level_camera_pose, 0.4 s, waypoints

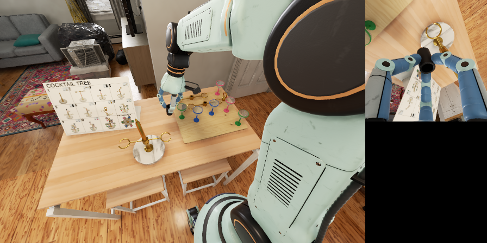R -55 392 384, -20 97 -13, -75 -24 -62, 21, tips 0 -18 146, 16 9 146, -17 9 146. Base. Head -16 52. Camera 1550, 0 79 62, 100 0 0
R486598346480597487425476438021t500500500i500500500m500500500 B500500500 E500500

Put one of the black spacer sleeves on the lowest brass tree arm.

R464584333470595502405471486007t500510495i487493493m514492492
